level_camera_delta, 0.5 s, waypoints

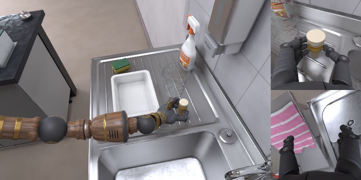R -74 622 -373, 0 100 0, 17 0 99, 126, tips 0 -75 145, 23 74 147, 0 74 147, -23 74 147. L 162 698 443, 73 41 55, 59 3 -81, 40, tips 0 27 144, 23 -27 146, 0 -30 146, -23 -29 147. Camera 1735, -7 77 63, 100 8 0

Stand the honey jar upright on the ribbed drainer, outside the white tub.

R500500500 L501501500500500500485t500486495i500507498m500509498r500509498
